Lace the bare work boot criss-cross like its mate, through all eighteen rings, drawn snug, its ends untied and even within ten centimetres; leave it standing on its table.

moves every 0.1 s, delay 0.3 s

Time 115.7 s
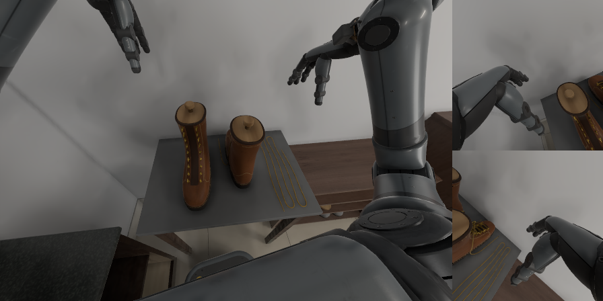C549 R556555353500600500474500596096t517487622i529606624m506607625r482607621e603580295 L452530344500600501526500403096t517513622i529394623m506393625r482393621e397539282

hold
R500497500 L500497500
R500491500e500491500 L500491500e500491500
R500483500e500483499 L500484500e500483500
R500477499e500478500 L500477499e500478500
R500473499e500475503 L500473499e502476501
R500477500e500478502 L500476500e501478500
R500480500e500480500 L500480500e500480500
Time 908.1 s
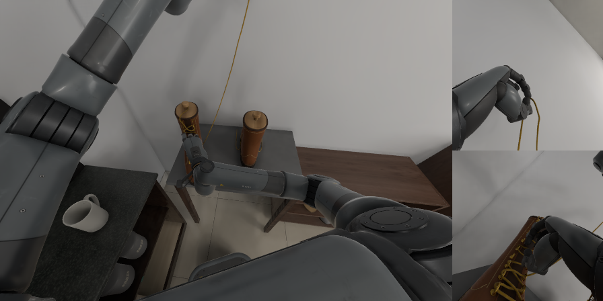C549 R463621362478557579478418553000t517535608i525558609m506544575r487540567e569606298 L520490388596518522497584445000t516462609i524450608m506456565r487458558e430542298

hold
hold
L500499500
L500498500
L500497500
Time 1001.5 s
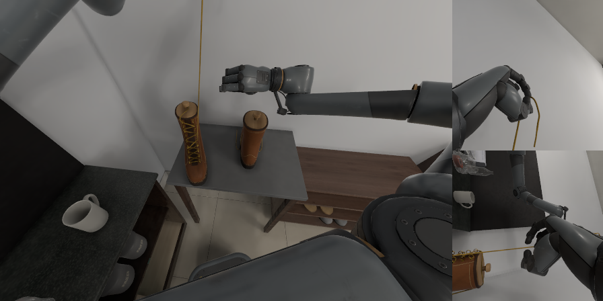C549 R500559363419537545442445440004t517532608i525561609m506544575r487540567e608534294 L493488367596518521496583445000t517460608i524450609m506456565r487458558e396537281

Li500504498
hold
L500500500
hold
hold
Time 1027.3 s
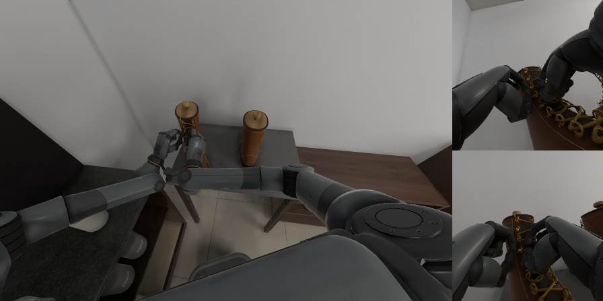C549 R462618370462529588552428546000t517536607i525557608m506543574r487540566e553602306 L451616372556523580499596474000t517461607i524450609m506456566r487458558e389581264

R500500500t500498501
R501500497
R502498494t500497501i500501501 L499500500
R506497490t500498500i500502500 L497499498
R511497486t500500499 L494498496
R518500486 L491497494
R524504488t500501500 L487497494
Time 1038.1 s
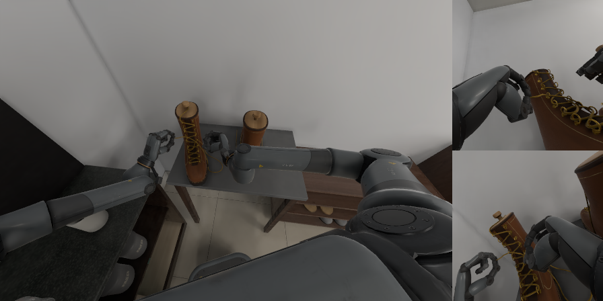C549 R479615359410528533533493594000t516541607i524551609m506544569r487541561e596581302 L443614368556522579499596474000t517461607i524450609m506456566r487458558e384578260

hold
R500504502499499501500
R500509505498498502500t500499500i500502500m500500501r500500501
R501515510497498504500t501494500i501506500m500500504r500500503
R501520514496497506500t501490500i501510500m500500505r500500505
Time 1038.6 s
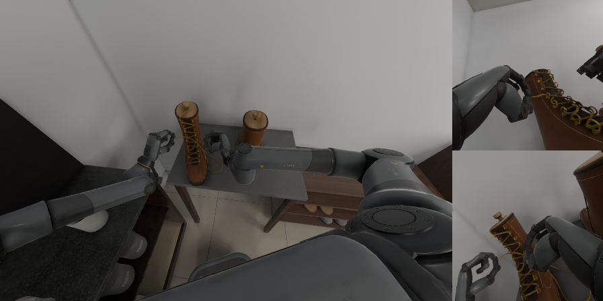C549 R479614358410528533533493594000t516541607i524551609m506544569r487541561e597581301 L443614368556523579499596474000t517461607i524450609m506456566r487458558e384578260

R501523516495496507500m500500505
R501524516494496507500t500495500i500504500
R502522514495497506500t500499500m500500501
R501517511496498504500
R501510507498499502500i500499500
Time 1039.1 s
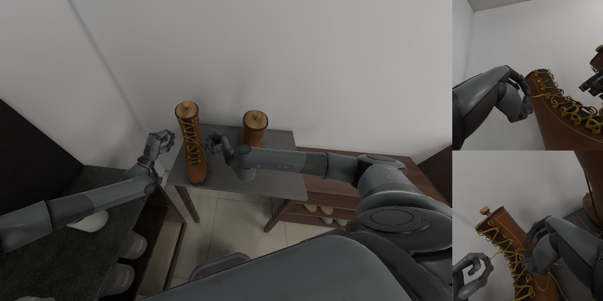C549 R479624365406520526527503596003t517532607i525561609m506544574r487541566e595585300 L443614368556523579499596474000t517461607i524450609m506456566r487458558e384578259

R500504503
Rt500501500
Ri500499500
hold
hold
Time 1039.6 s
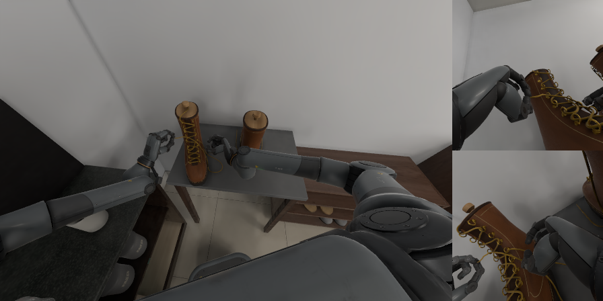C549 R479630369404516523524509597003t517532607i525560609m506544575r487541566e593590298 L443614368556523579499596474000t517461607i524450609m506456566r487458558e384578259

R497499501500501499500
R494499502501503498500
R491499503501503498500
R489500504501503498500
R490500503
R494500502
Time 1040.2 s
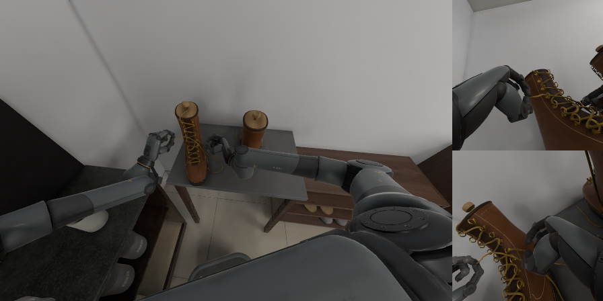C549 R478630370405518525527507596002t517533607i525559608m506544575r487541566e591590300 L443614368556523579499596474000t517461607i524450609m506456566r487458558e384578260

R498500501
hold
hold
R499500500
R498500500
R498501500
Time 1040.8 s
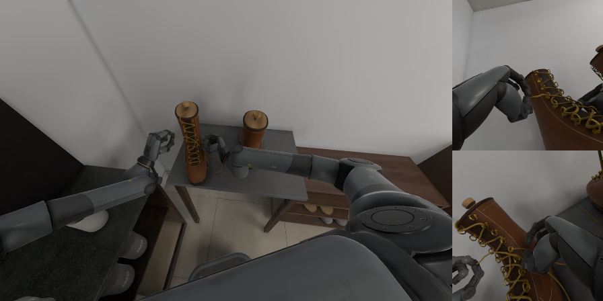C549 R474630371406519527529506595002t517533607i525559608m506544575r487541566e588591302 L443614368556523579499596474000t517461607i524450609m506456566r487458558e384578259

R498501500
R497500500
R497500500
R497501501
R498501501
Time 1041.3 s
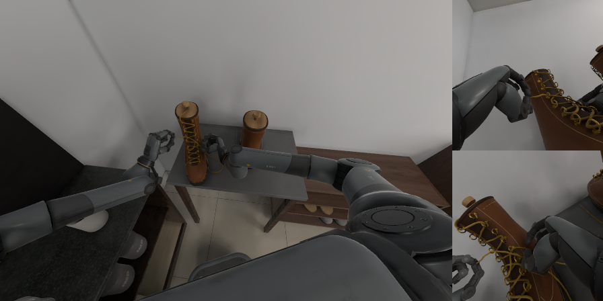C549 R473631371406519527529506595002t517533607i525559608m506544575r487541566e587591302 L443614368556523579499596474000t517461607i524450609m506456566r487458558e384578260

R498500500
R498500500
Rt501501501
R500500500
hold
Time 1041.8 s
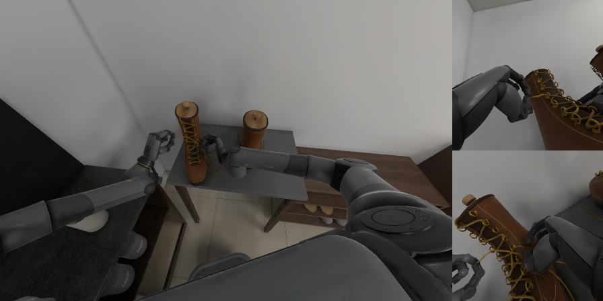C549 R472631371406519527529506595002t517533607i525559608m506544575r487541566e586592303 L443614368556523579499596474000t517461607i524450609m506456566r487458558e384578259

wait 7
R499500500t500499500
Rt500503500i500497501
Rt500504500i500496501
Ri500495500
Rt500504500i500494500
Rt499503500i499494500
R499500501t499503500i499495499
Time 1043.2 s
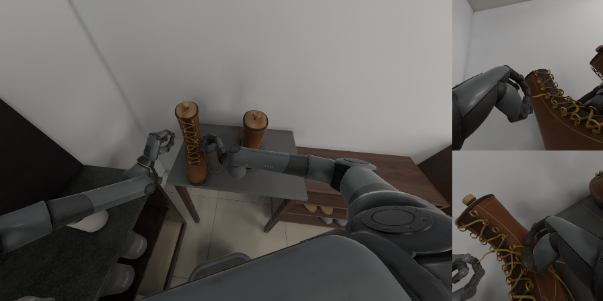C549 R472631371406519527529506596000t518536608i525557609m506544575r487541566e586592303 L443614368556522579499596474000t517461607i524450609m506456566r487458558e384578260

Rt500504500i500495498
Rt500504500
Rt500505499i500496498
Rt501502498i500497498
Rt501504497i500495496m500500497r500500497
Ri500495497
Rm500500497
Rm500500497r500500497
Rm500500497
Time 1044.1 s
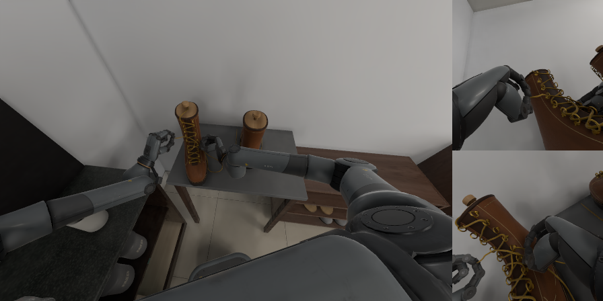C549 R472631372406519527529506595000t517539608i524551609m506544574r487541566e586592303 L443614368556523579499596474000t517461607i524450609m506456566r487458558e384578260

R499501500m500500497r500500497
Rm500500497r500500497
Rm500500497
Rm500500497r500501498
Rm500501498
R501500499r500501499
R503500499
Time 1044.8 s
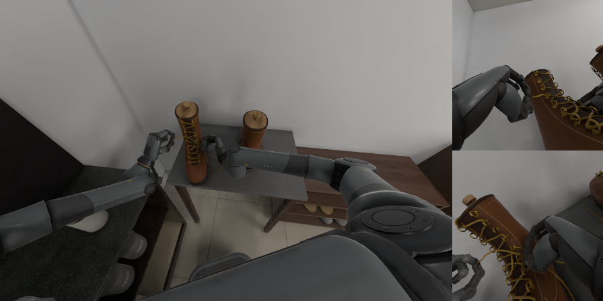C549 R472631372406519527529506595000t517539608i524551609m506544567r487541559e585592303 L443614368556522579499596474000t517461607i524450609m506456566r487458558e384578260

R506499499t501504498
R507498498t501503499i500497498m500500501r500500501
R506498498m500499502r500500502
R504499499r500499502
Rm500499502r500499502
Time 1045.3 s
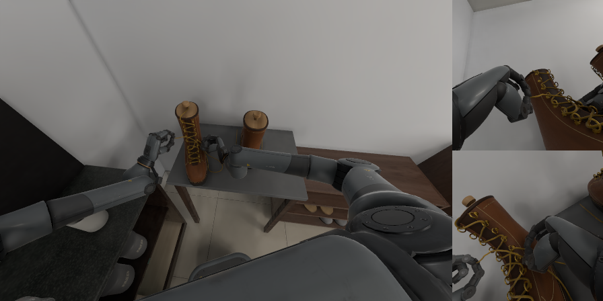C549 R474631371406519527529506595000t517539608i524551609m506545565r487542558e587591302 L443614368556522579499596474000t517461607i524450609m506456566r487458558e384578259

hold
Rm500500501
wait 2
R500498498
R501496495
R501494491
R500491488
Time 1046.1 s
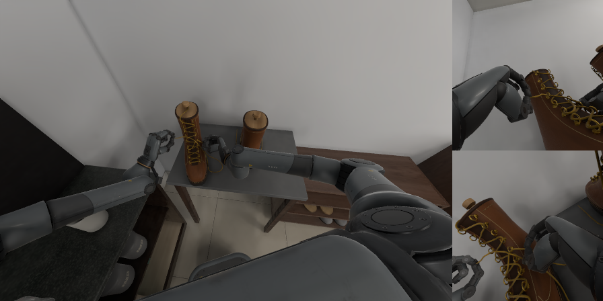C549 R475630371406519527529506595000t517539608i524551609m506544568r487541561e588591301 L443614368556523579499596474000t517461607i524450609m506456566r487458558e384578260

R498490487
R496491488
R495493490501500500500
R495494493
R496497495
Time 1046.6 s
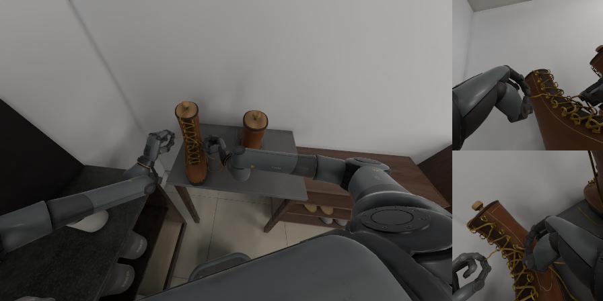C549 R475627366406519528529506595000t517539608i524551609m506544568r487541561e591589301 L443614368556522579499596474000t517461607i524450609m506456566r487458558e384578260

hold
hold
hold
R501499499
R501499498
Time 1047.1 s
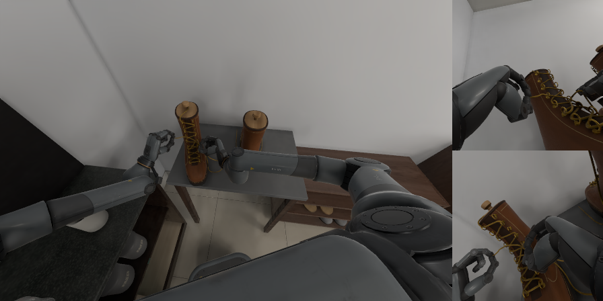C549 R473624362406519528529506595000t517539608i524551609m506544568r487541561e591589301 L443614368556523579499596474000t517461607i524450609m506456566r487458558e384578259

R501500498
R501500497
R502500497
R502500497
R501499497
R501499497
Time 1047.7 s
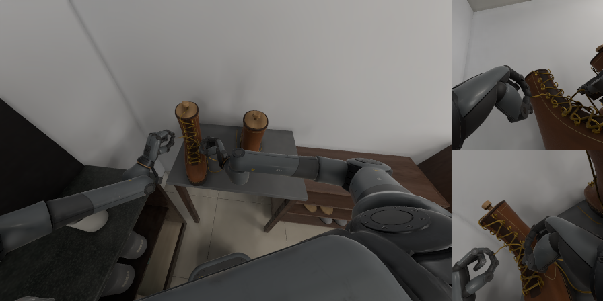C549 R473624361406519528529506595000t517539608i524551609m506544568r487541561e591589300 L443614368556523579499596474000t517461607i524450609m506456566r487458558e384578259

R502500497
R502500497
R502500497
R502500497
R501500497
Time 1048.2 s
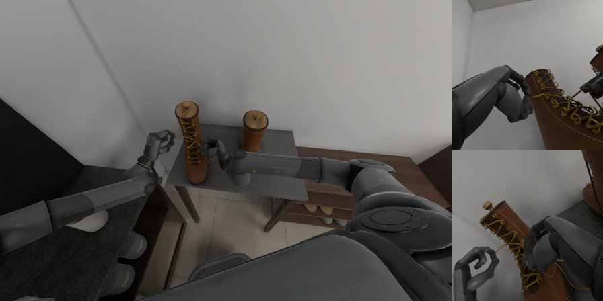C549 R474624359406519528529506595000t517539608i524551609m506544568r487541561e592589300 L443614368556522579499596474000t517461607i524450609m506456566r487458558e384578259

R501500497
R501500497
R502499497
R502499497
R501500497
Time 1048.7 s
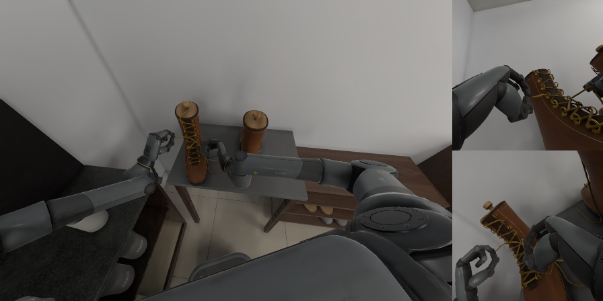C549 R475624358406519528529506595000t517539608i524551609m506544568r487541561e593589299 L443614368556523579499596474000t517461607i524450609m506456566r487458558e384578259

R501500498
hold
hold
hold
R498501498
R495502498
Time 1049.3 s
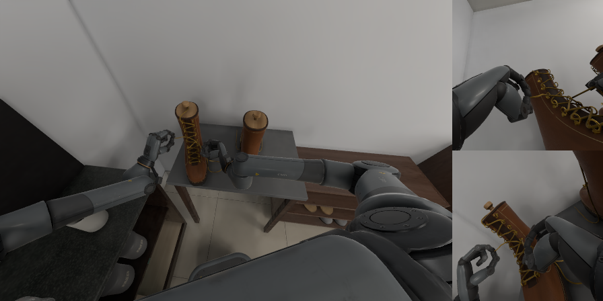C549 R476624357406519528529506595000t517539608i524551609m506544568r487541561e594589298 L443614368556523579499596474000t517461607i524450609m506456566r487458558e384578259

R493502498 L500499500
R494502498 L499498500
R496502498 L498493499501500501500
L497488497502500503500
L497480496504500504500
L496474496505501506500
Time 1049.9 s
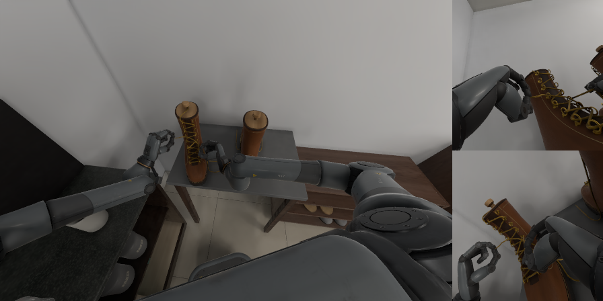C549 R473625356406519528529506595000t517539608i524551609m506544568r487541561e592590298 L443614368556523579499596474000t517461607i524450609m506456566r487458558e384578259

L495467496506501508500
L495461495508501510500e489475492
L496457494510501511500e490474492
L496455495510501512500e491474491
L497455495510501512500
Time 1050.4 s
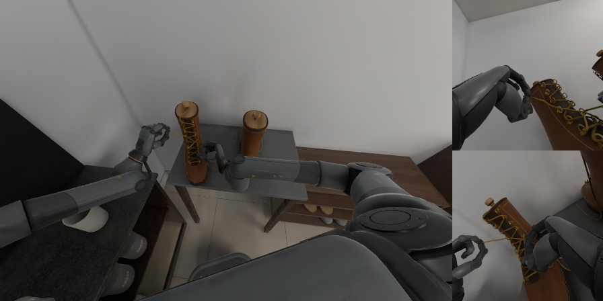C549 R473625356406519528529506595000t517539608i524551609m506544568r487541561e592591298 L441602366555522581489598481000t517461607i524450609m506456566r487458558e380571256

L498455495510502512500
L498455495510502512500
L499455495510501512500
L499455496510501512500e498476492
L499454496511501512500
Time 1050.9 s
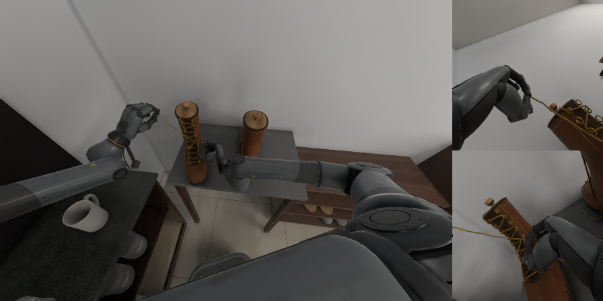C549 R473625356406519528529506595000t517539608i524551609m506544568r487541561e592591298 L439578364552518584467595500000t518461607i524450609m506456566r487458558e375557250

L500455496510501512500
L500456496509501511500
L500454497510502511500
L500455497510502511500
L501455498509501510500
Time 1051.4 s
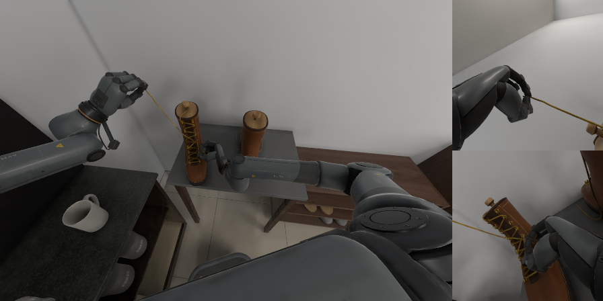C549 R473625356406519528529506595000t517539608i524551609m506544568r487541561e592591298 L438553361549513586447583518000t518461607i524450609m506456566r487458558e373545245

L501455498508500510500e503482499
L502455497508501510500e503481498
L502455497508501509500
L502456499508501509500
L502459499507501508500
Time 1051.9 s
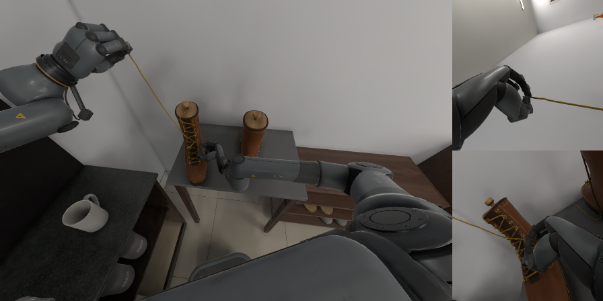C549 R473625356406519528529506595000t517539608i524551609m506544568r487541561e592591298 L439528360549508587432566532000t518461607i524450609m506456566r487458558e374536243

L502467499505500506500
L502477500504500504500
L501488500
L500496500
L500499499500500500500
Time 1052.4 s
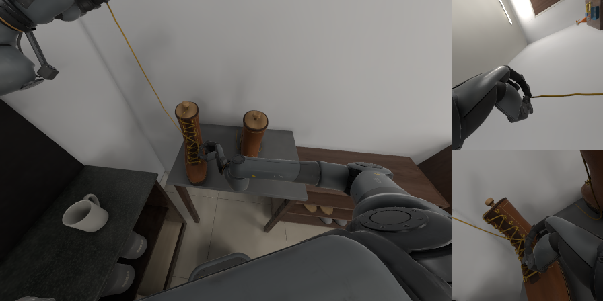C549 R473625356406519528529506595000t517539608i524551609m506544568r487541561e592591298 L440506359549505587423550540000t518461607i524450609m506456566r487458558e376529245

hold
hold
L500500500
hold
hold
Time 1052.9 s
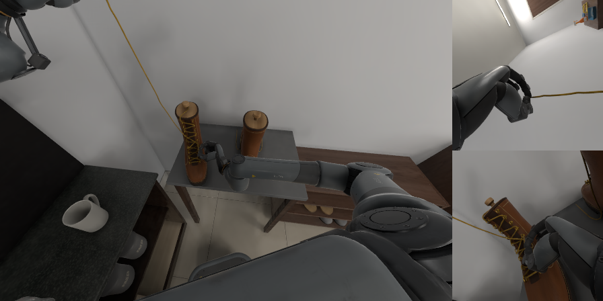C549 R473625356406519528529506595000t517539608i524551609m506544568r487541561e592591298 L440503359549504587422548541000t518461607i524450609m506456566r487458558e376528245

L500499500
L500497500
L501496500
L501496500
L500496500
L499496499500500501500
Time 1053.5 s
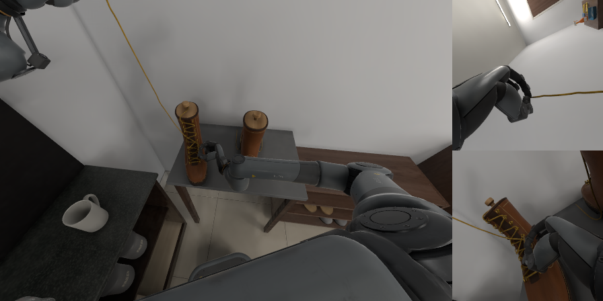C549 R473625356406519528529506595000t517539608i524551609m506544568r487541561e592591298 L440502359549504587423548541000t518461607i524450609m506456566r487458558e376528246

L500496499
L500496500
L500496500
L500496500
L500496500
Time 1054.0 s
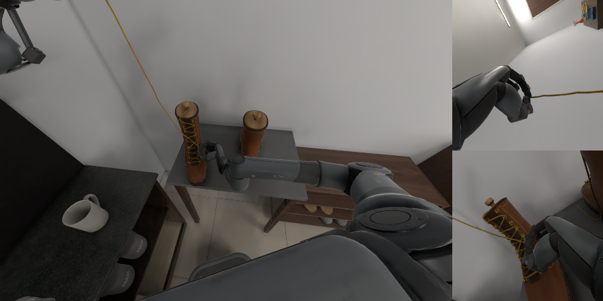C549 R473625356406519528529506595000t517539608i524551609m506544568r487541561e592591298 L440500359549504587422547541000t518461607i524450609m506456566r487458558e377527246

L501496500
L500496500
L500496500
L500496499
L500496499
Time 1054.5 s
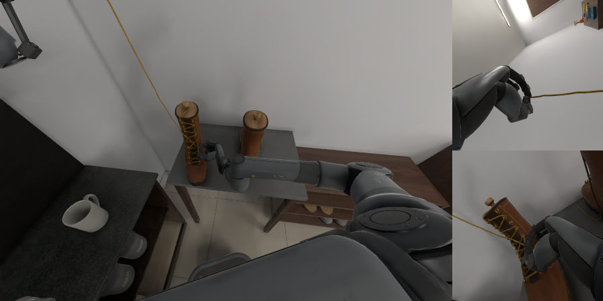C549 R473625356406519528529506595000t517539608i524551609m506544568r487541561e592591298 L440498359549504587422547542000t518461607i524450609m506456566r487458558e377527246

L500496500
L501496500
L501497500
L500496500
L500496500
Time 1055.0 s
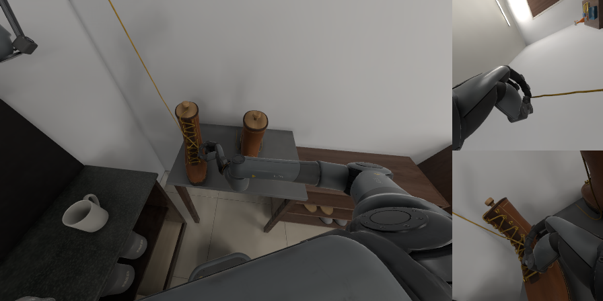C549 R473625356406519528529506595000t517539608i524551609m506544568r487541561e592591298 L440496359549504587422547541000t518461607i524450609m506456566r487458558e377526247

L500496499
L500496499499500501500
L500496500
L500500499500500500500
L500501499
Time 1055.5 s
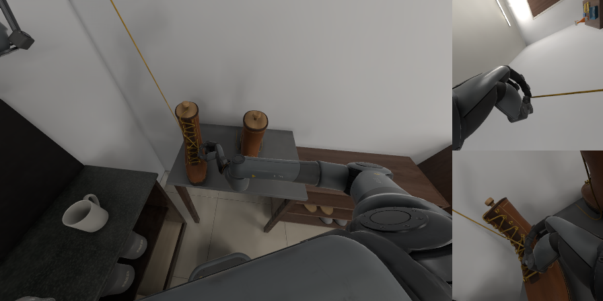C549 R473625356406519528529506595000t517539608i524551609m506544568r487541561e592591298 L440494359549504587422547542000t518461607i524450609m506456566r487458558e378526247

hold
hold
L501500500
hold
hold
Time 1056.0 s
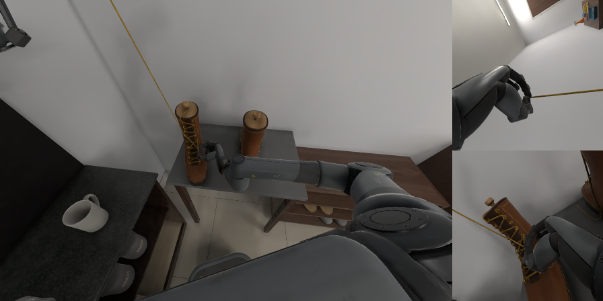C549 R473625356406519528529506595000t517539608i524551609m506544568r487541561e592591298 L440494359549505587422547541000t518461607i524450609m506456566r487458558e378525247

hold
R499498500502502498500 L500496500
R497496500504504496500 L500492500
R494493500506506494500 L501490500500501500500
R492491500508508492500t500502499 L501490499
R491490500510510490500 L500494500
